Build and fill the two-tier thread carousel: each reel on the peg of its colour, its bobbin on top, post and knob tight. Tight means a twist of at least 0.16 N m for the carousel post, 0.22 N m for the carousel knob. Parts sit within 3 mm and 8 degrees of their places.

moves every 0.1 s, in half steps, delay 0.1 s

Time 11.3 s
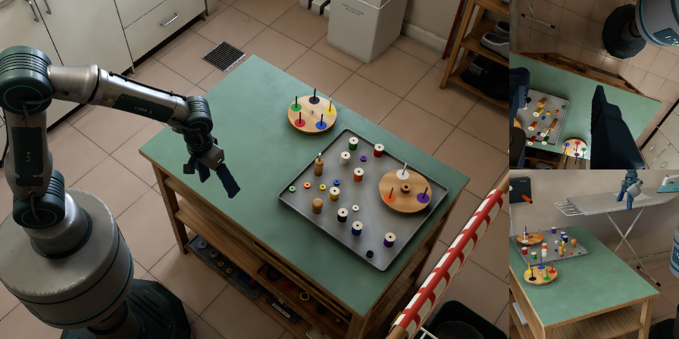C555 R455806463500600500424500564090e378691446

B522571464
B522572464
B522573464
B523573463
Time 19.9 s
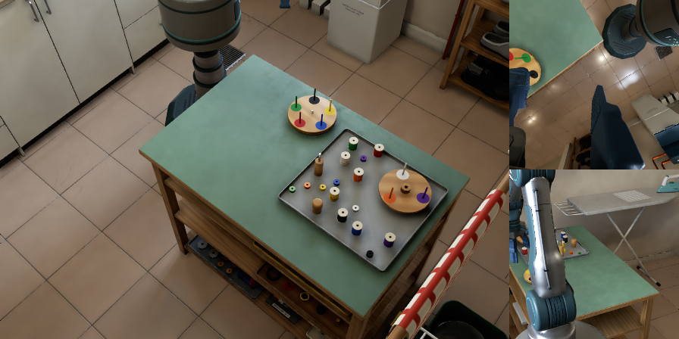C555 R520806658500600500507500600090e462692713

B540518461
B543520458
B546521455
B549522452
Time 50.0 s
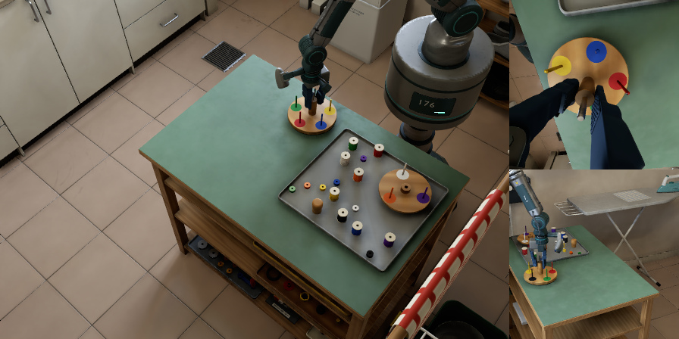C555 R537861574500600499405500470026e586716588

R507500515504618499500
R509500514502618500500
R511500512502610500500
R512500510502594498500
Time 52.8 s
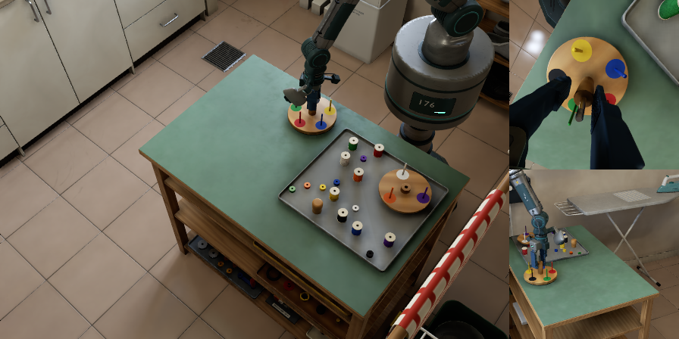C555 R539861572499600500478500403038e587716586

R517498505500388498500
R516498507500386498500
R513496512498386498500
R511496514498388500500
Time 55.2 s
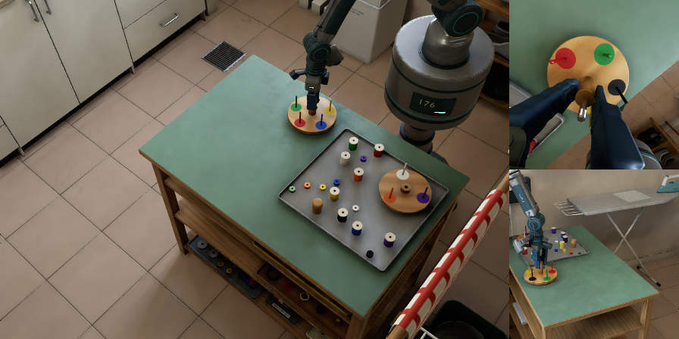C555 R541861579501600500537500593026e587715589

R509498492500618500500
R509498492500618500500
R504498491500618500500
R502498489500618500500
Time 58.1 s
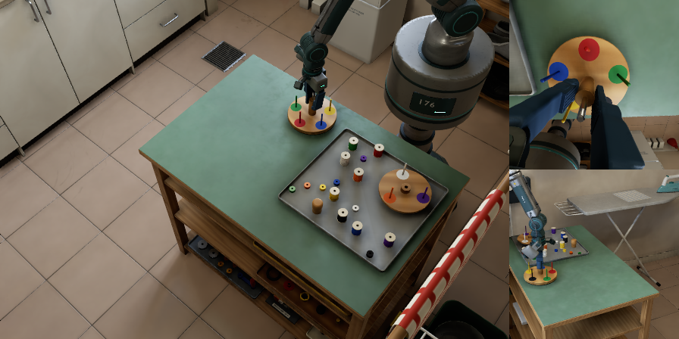C555 R538862579500600500452500588026e586716589

hold
hold
R504498499
hold
R504498499500496500500
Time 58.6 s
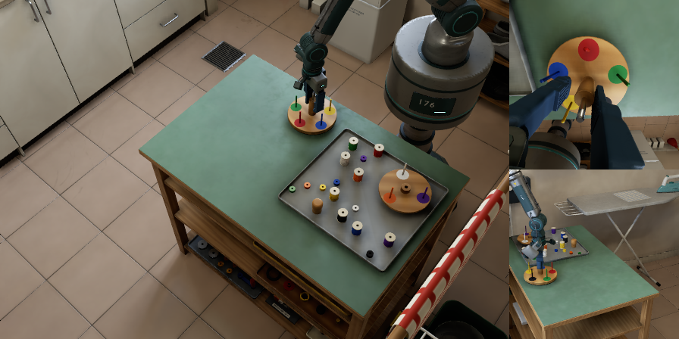C555 R538862579500600500452500588038e586716589

R500498502500480500500
R496496503500458500500
R493496497500428500500
R493498493498402500500
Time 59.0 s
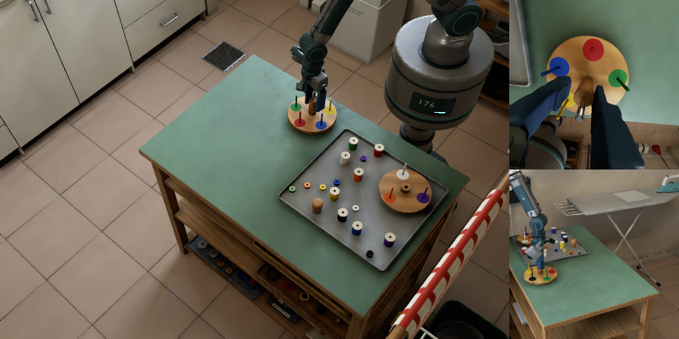C555 R537861579500600501434500575038e586716589

R496498489498388500500
R498498488500386500500
R501498485500386500500
R505498485498386500500
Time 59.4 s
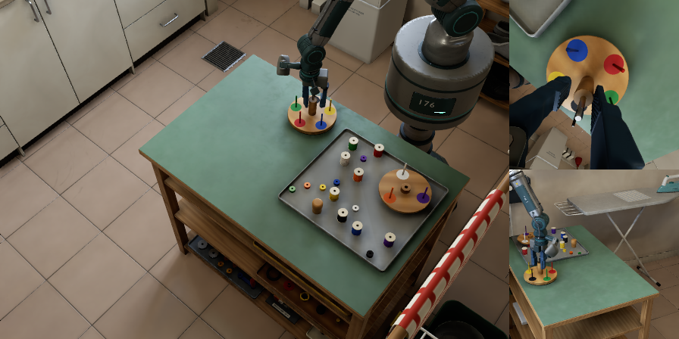C555 R536862576500600501400500503038e585717588

R507496486498386500500
R510496488498388500500
R513496491498388500500
R515498493498386500500
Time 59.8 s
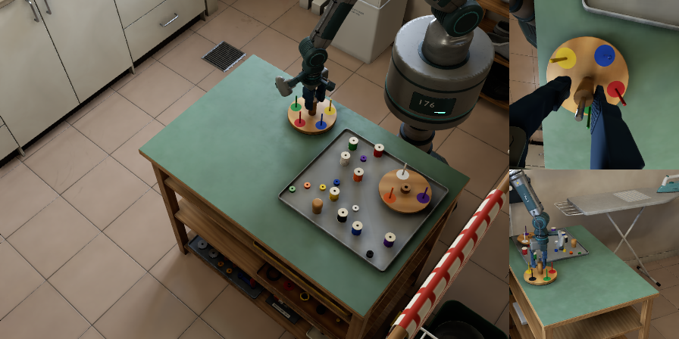C555 R537861573500600500431500427038e586717586

R517498494498386500500
R518498498500386500500
R517496503500388500500
R517496505500388498500
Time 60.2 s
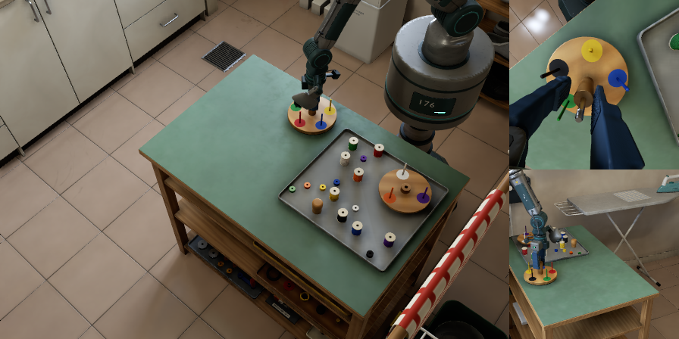C555 R540862572499600500509500400038e587716586

R516496509498386498500
R515498511498386500500
R511498514500388500500
R509498514500386500500
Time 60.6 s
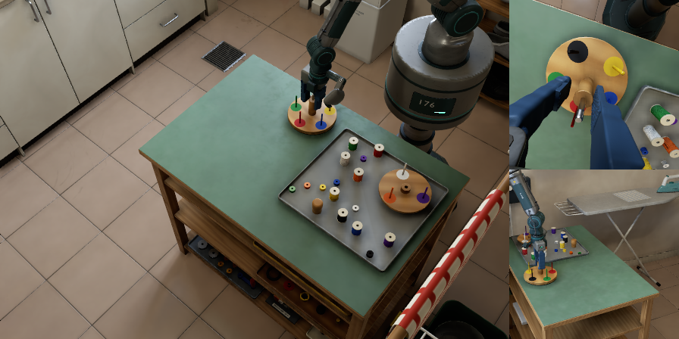C555 R543861574499600500581500441038e589715587

R505498515500386498500
R504498518500386498500
R499498516500388500500
R497498515500388500500
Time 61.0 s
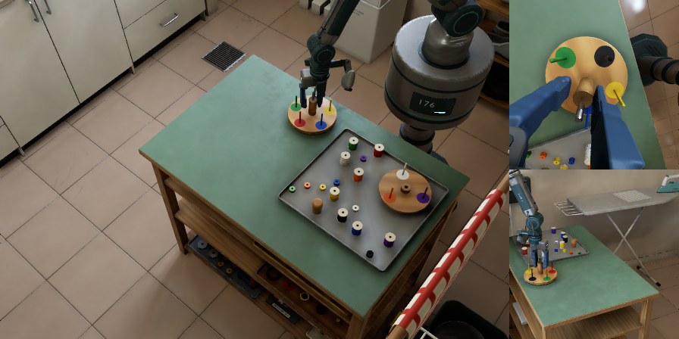C555 R544862577500600500598500521038e588714588

R495496513500386500500
R492496512500386500500
R490498510500386500500
R489498506500392500500
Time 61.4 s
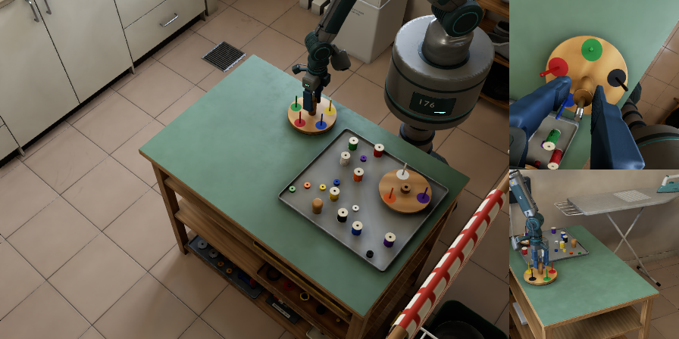C555 R542861579501600500549500587038e588715590

R492498502500420500500
R495498497500452502480
R500498498500478502500
R502496500
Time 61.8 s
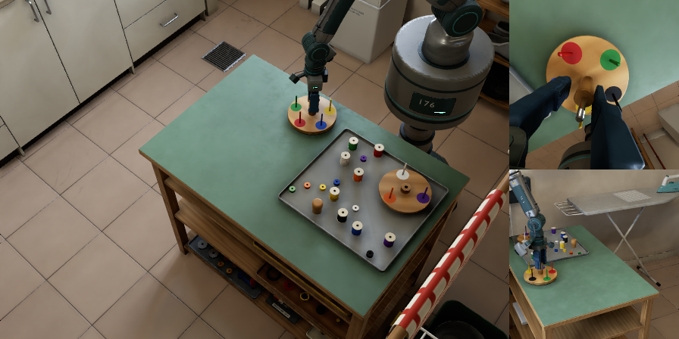C555 R540862579500600500499500600036e587715590

hold
R502496502498506500500
R504498501498530500500
R508498500500558500500
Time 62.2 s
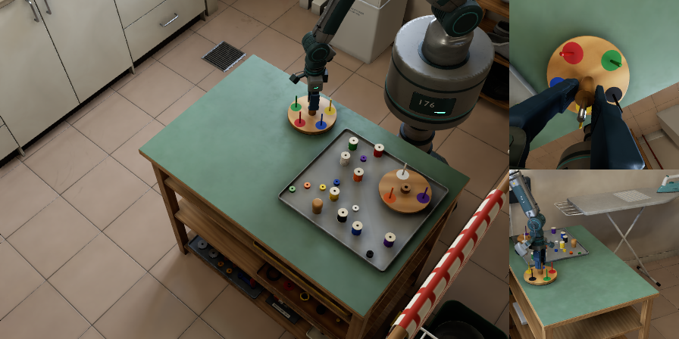C555 R540862579500600500502500600026e587715590

R510498500500586500500
R512498498500606500490
R511498496502614500500
R511498494500616500500
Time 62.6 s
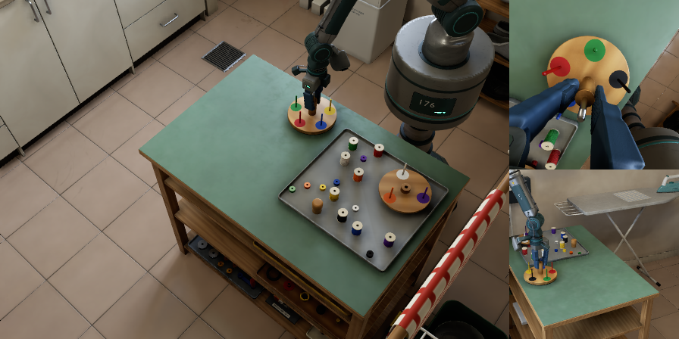C555 R542862578500600500564500577026e587715589

R509498492500618500500
R506498491500618498500
R504498491500616500500
R500498490500616500500
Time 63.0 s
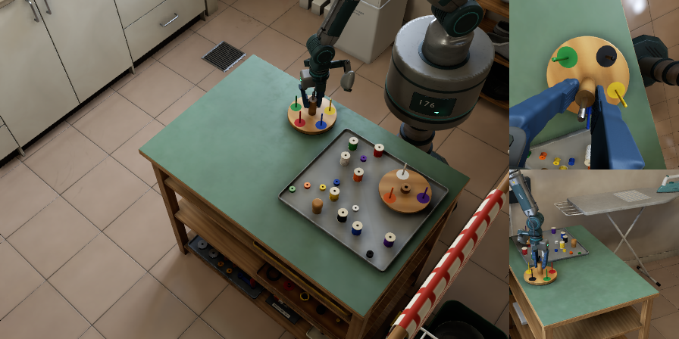C555 R543862576500600500600500501026e588715588

R498498490500616500500
R496498493500616500500
R495498495500616500500
R493498495500618500500
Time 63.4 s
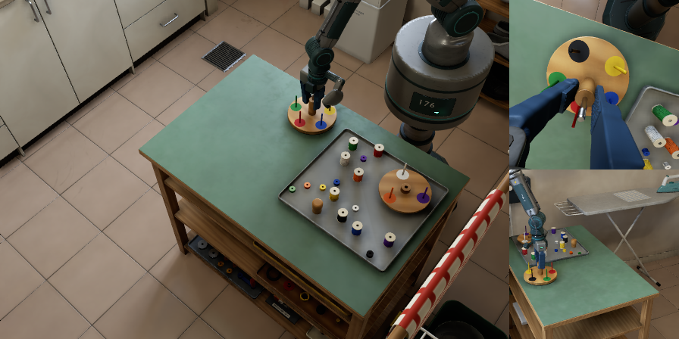C555 R542862573500600500566500425026e588715586

R491498498500618500500
R492498502500614502500
R493498504500602502500
R495498505500590502500
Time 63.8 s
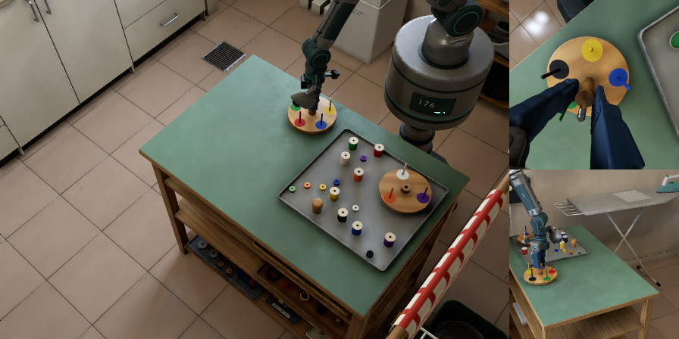C555 R539862573500600500487500401026e587716586

R497498505502580502500
R497498507502572500500
R497498507500562500500
R499498506500552500500
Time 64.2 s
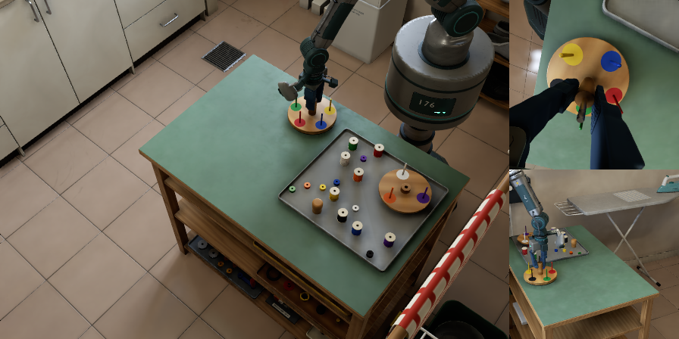C555 R538862573500600500437500423026e586717586

R501498504500532500500
hold
hold
R501498504502514500500
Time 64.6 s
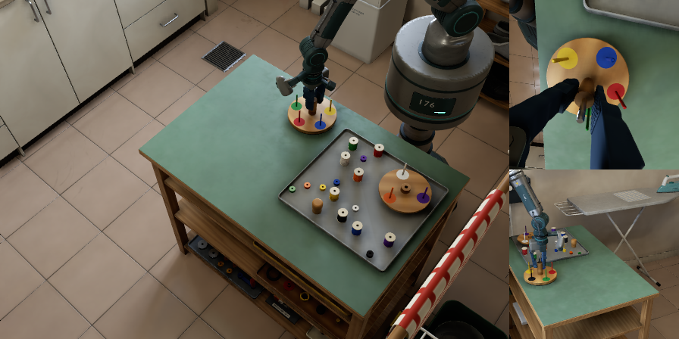C555 R538862574500600500424500435026e586717587

R501498504502524500500
R499498506500528500500
R499498506500528502500
hold
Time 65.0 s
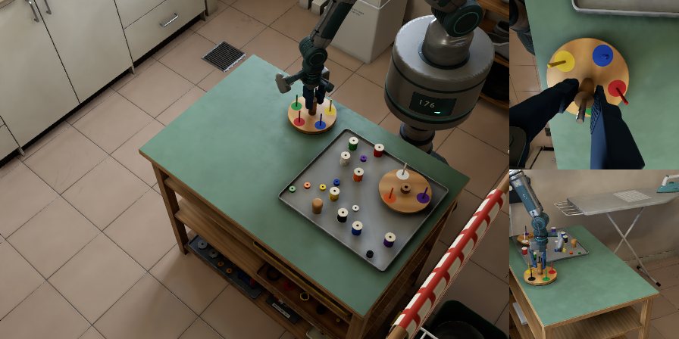C555 R537862574500600500415500448026e586717587

R503498504502506500500
R502498502
R502498502500502500500
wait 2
R502498502500502500510
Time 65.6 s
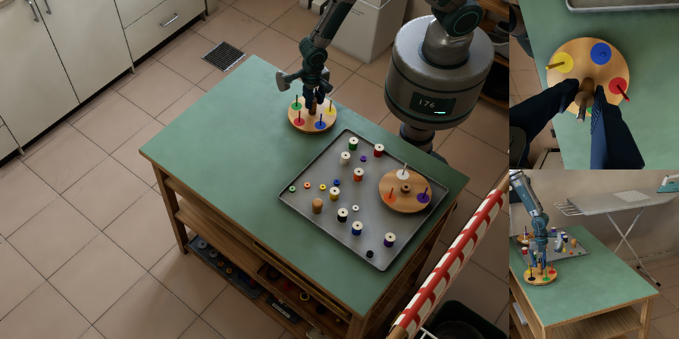C555 R537862574500600500412500452026e586717587

R502498502500502500509
hold
hold
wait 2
R502496502
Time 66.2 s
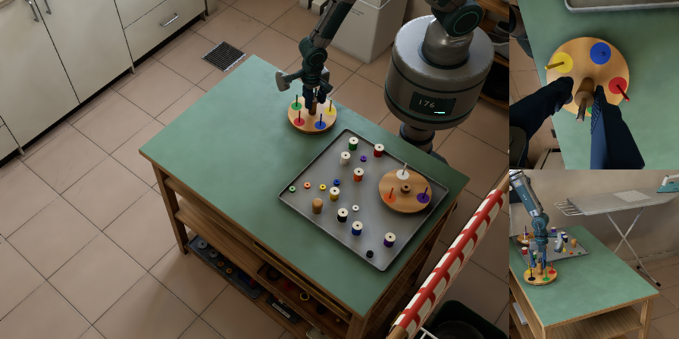C555 R537862574500600500412500453035e586717587

R502490500
R502474500
R502456500
R502438500500498500500
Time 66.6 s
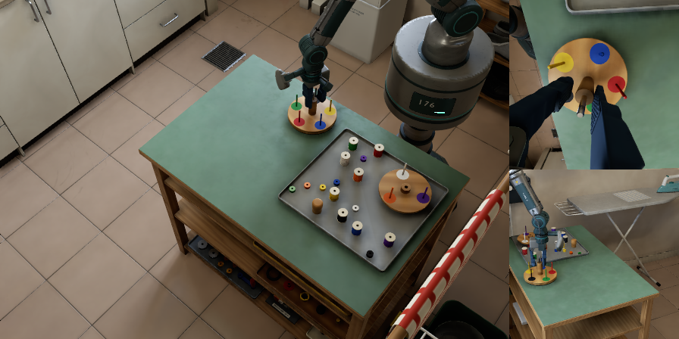C555 R537859574500600500412500453035e587716587

R503428493500494500500
R507434472500490500500
R514450446500486500500
R518472419500482500500
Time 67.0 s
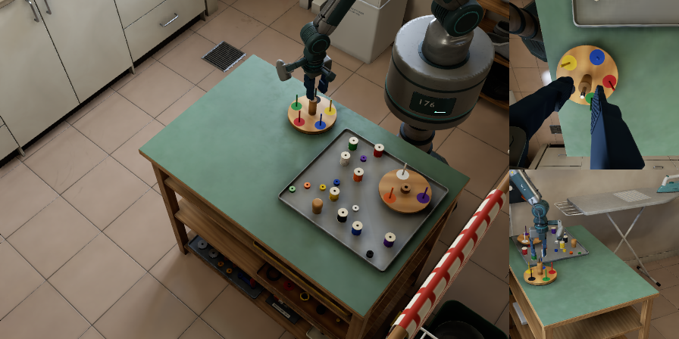C555 R538845570499600500414500448035e595709588

R521490404500480500500
R524502397500482498500
R524508399500484498503
R524510399498484500500
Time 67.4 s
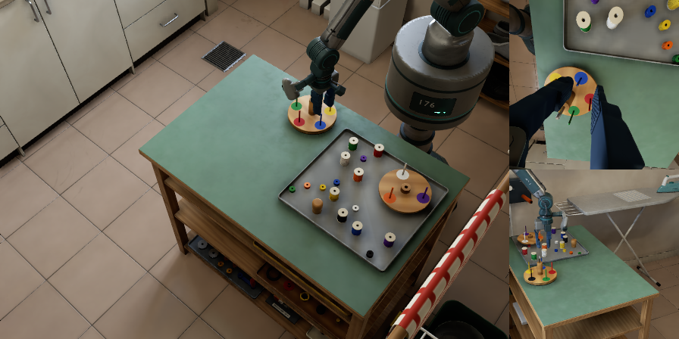C555 R542844549500600501422501437035e599709579

R524510397498484500500
R526510397498484500500
R524510397498484500500
R524512399498484500500
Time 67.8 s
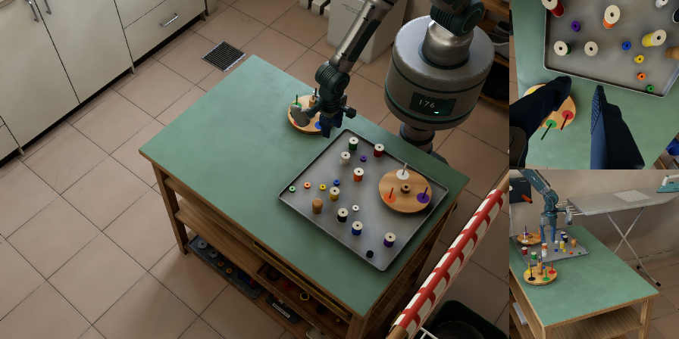C555 R547847527500600501430501428038e600713567

R522510398498484500500
R524510397498484498500
R524510397498484498500
R524512399498484500500
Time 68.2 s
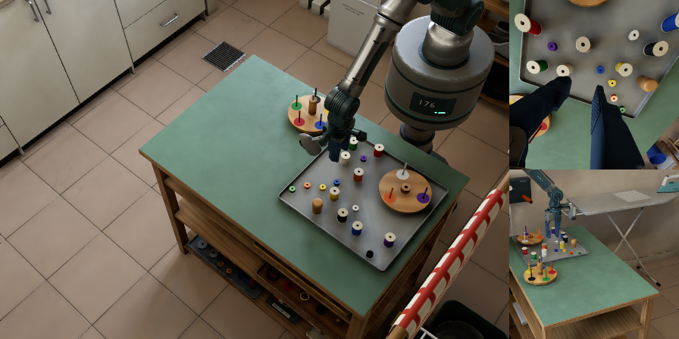C555 R552849505500600501439501421038e601720554

R524510399496484501503
R524510399496484501500
R524510397498484500500
R524510397498484500500
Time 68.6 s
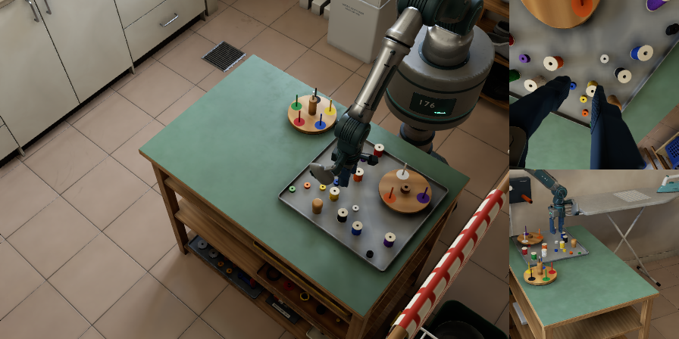C555 R556852482500600501449501414041e603728542

R524510399498484500500
R523514403498484500500
R521520410498484500500
R517528431498486500500
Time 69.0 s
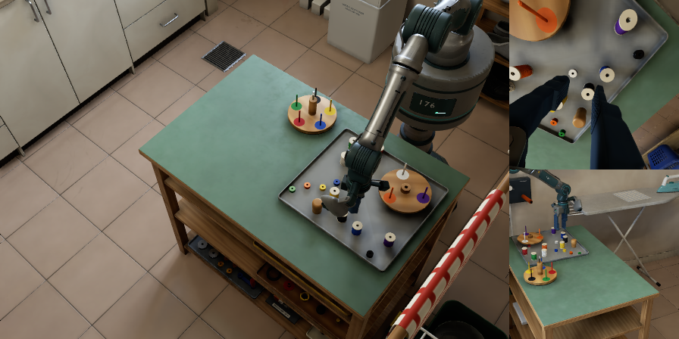C555 R561855461500600501460501408041e606741531

R513532454498488500500
R506528478
R503520493
R502510500498498500500
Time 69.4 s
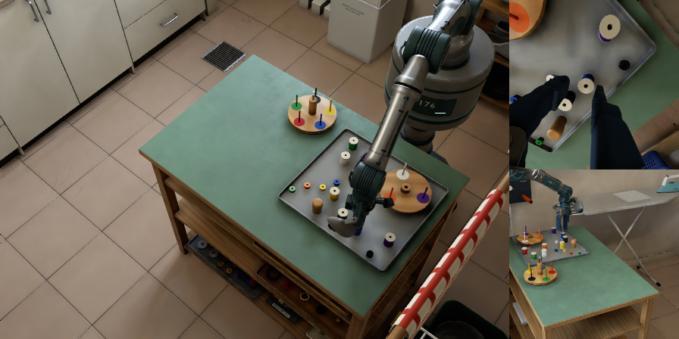C555 R563862452500600501466501406041e606753524

hold
R502500502498500500500
R502498502
hold
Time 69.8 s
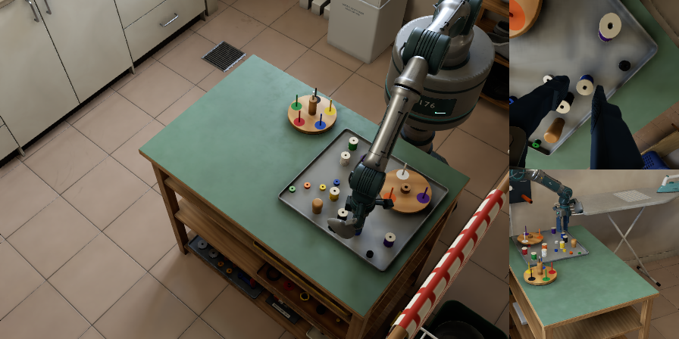C555 R563863452500600500467500406041e606754524

hold
R503514504500500500497
R503530504500500500496
R503532504
R502522502
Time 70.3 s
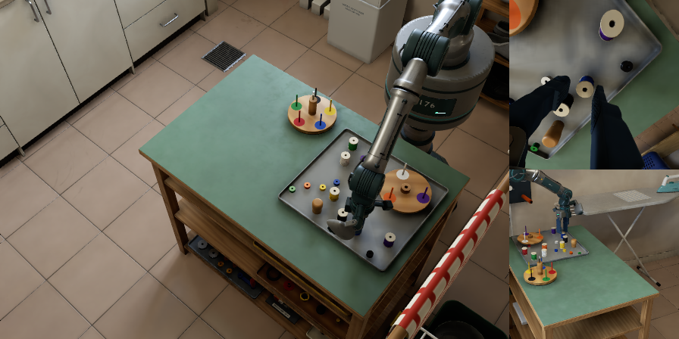C555 R563867452500600500467500406037e606756523

R503512504
R503508504
hold
hold
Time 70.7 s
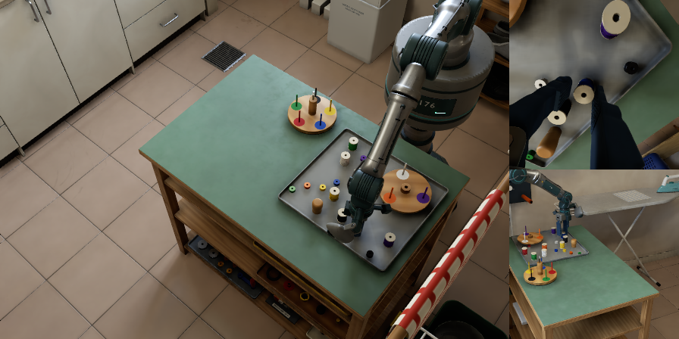C555 R563871452500600500467500406037e605758522

R502496502500500500486
hold
hold
hold
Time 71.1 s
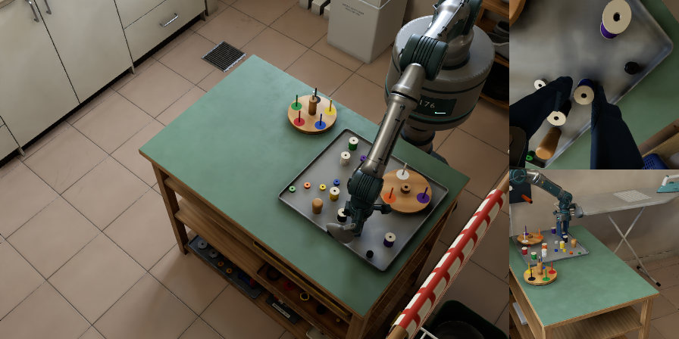C555 R563871452500600500467500406030e605758522

hold
hold
R502476502500500500490
R502452508
R499430527
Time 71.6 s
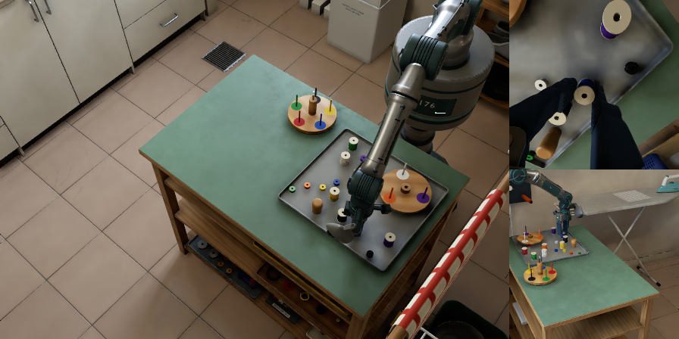C555 R563870452500600500467500406029e605757523

R496422550
R489430576500500500500
R485446595
R485464605
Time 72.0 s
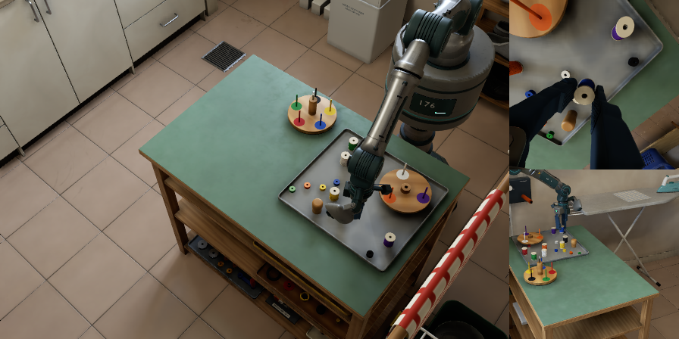C555 R561855462500600500467499406029e606741530

R483474609
R484480611
R484482611
R484484611
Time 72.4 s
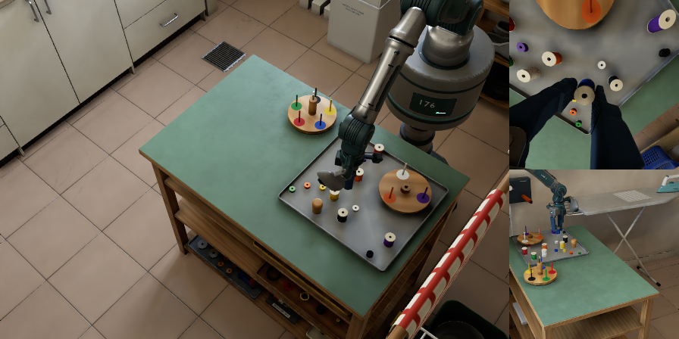C555 R557850485500600499467499406029e605726543

R484486611
R484486611
R484486611
R484484611
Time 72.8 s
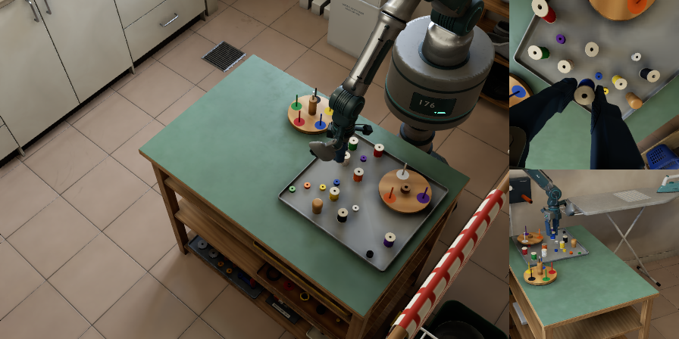C555 R554847508500600499467499406029e603717556

R484484611
R484486611
R484486611
R483488609
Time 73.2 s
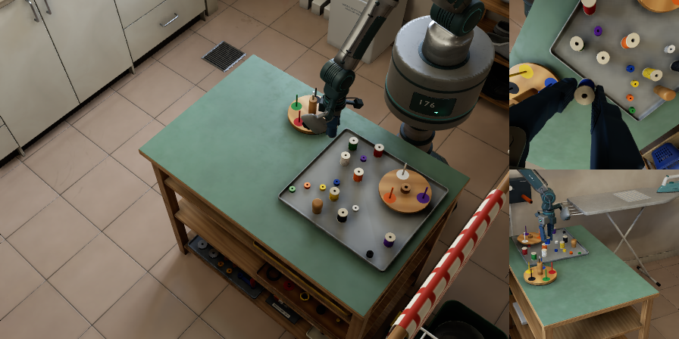C555 R550844532500600499467499406029e603710569

R484494603
R488508584
R492520561
R497526533
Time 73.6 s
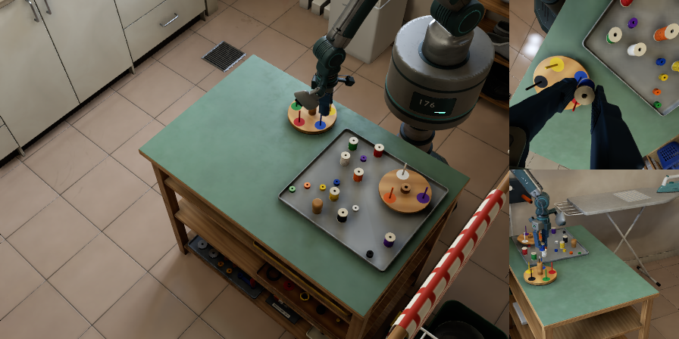C555 R546844553500600499467499406029e601707580

R498520513
R503512504
hold
R502498502
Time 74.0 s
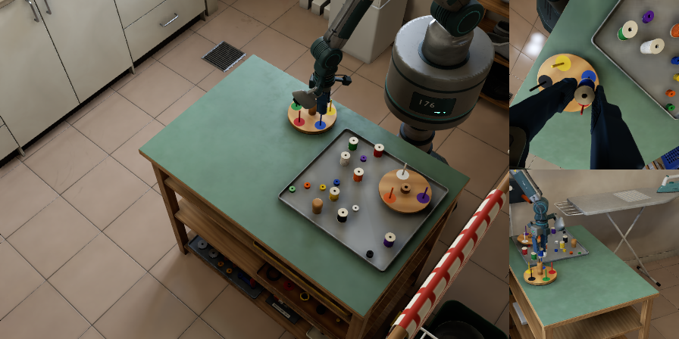C555 R545849557500600500467501406029e598709580

hold
hold
hold
R502498502
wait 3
R500500502
R498502502
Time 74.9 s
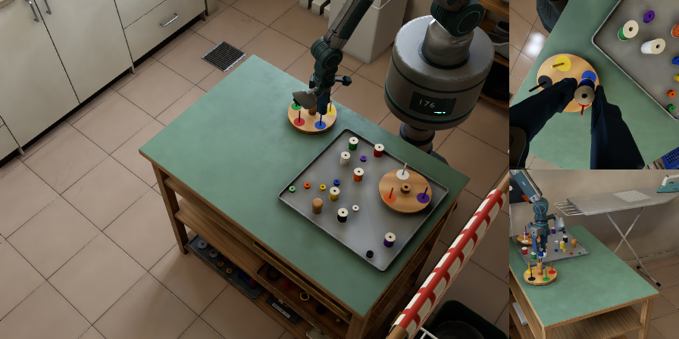C555 R545849558500600500467500406029e598709580

R497502505
R497502505
R500506502
R502510500
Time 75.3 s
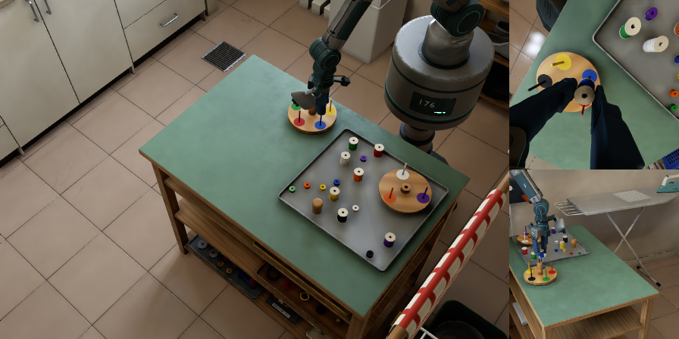C555 R544850558500600500467500406029e597710580

R502514502
R502518502
R502528502
R502540502
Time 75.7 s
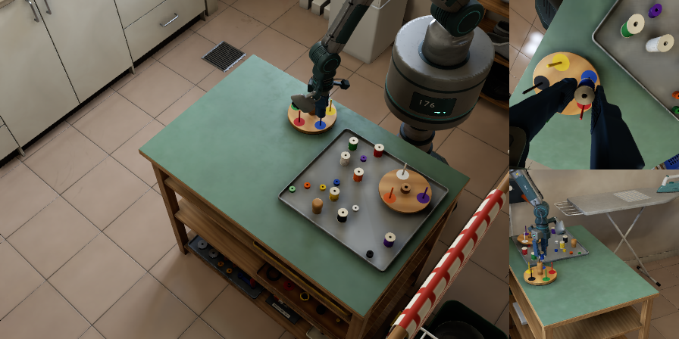C555 R544854558500600500467500406029e595712579

R502548502
R502546502
R502534502
R505522503
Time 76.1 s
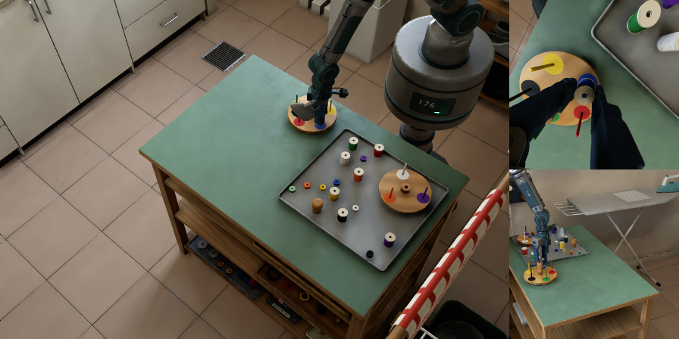C555 R544865558500600500467501406029e589717577

R503512504
R502506502
hold
hold
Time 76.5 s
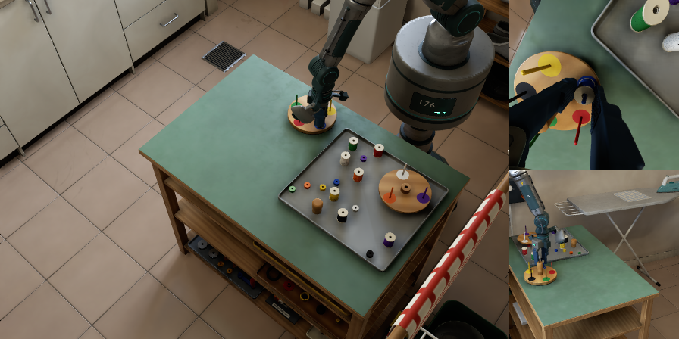C555 R544867558500600500467500406029e587720576

R502502502498500500510
R502502502498500500508
hold
R502500502500500500500
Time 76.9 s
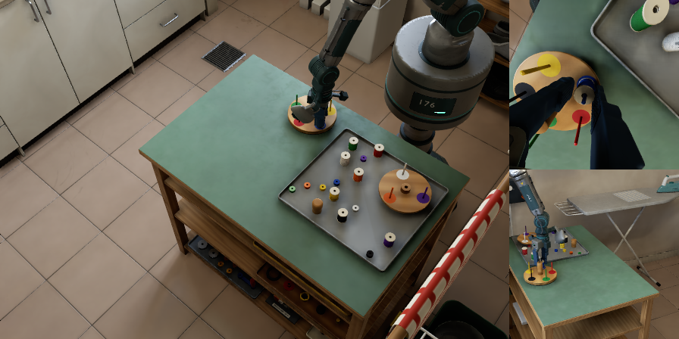C555 R544867558500600500467500406039e587720576

hold
hold
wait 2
R502494502
R502490500
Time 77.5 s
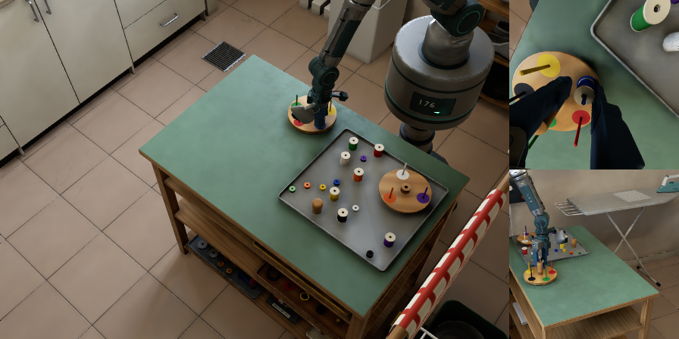C555 R544867558500600500467500406037e587720576

R502476500
R502460498500498500500
R504444491500488500500
R506438480500476500500
